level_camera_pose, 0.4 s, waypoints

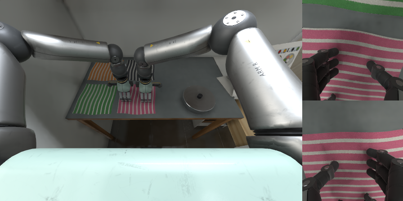R -31 564 387, 0 100 1, 0 1 -100, 55, tips 0 -37 145, 23 35 146, 0 36 147, -23 36 146. L -160 567 394, 0 100 -1, -1 1 100, 55, tips 0 37 145, 23 -35 146, 0 -35 147, -23 -36 146. Base. Head 0 58. Camera 1375, 0 85 53, 100 0 0
R492641347500600501500501400055t500500500i500500500m500500500r500500500 L460642348500600499499501600055t500500500i500500500m500500500r500500500 B500500500 E500500

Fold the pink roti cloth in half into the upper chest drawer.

R492643347500600501500501400055 L460644348500600499499501600056i500499500m500499500r500499500 E501500
